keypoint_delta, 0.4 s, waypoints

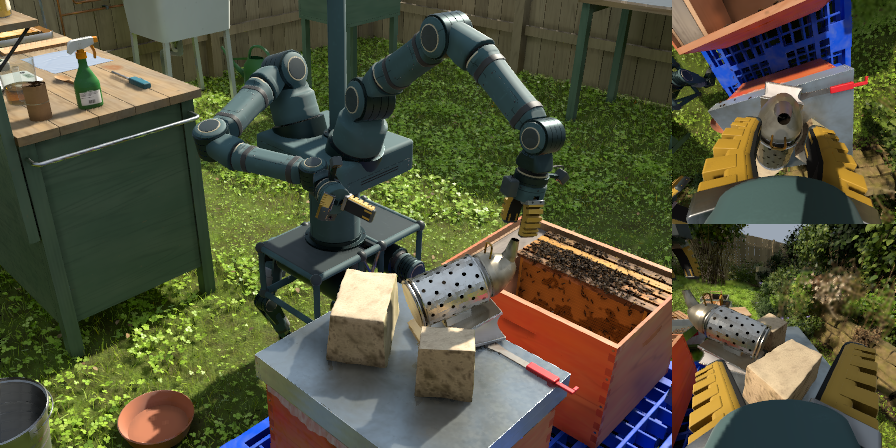R 18 745 1382, 42 12 -90, -85 -29 -44, 87. L 372 715 1282, -14 99 -4, 29 0 -96, 47. Camera 1620, -1 48 88, 100 2 0

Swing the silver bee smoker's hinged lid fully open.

R489528497508440499497503501 L501500501497500504500500495
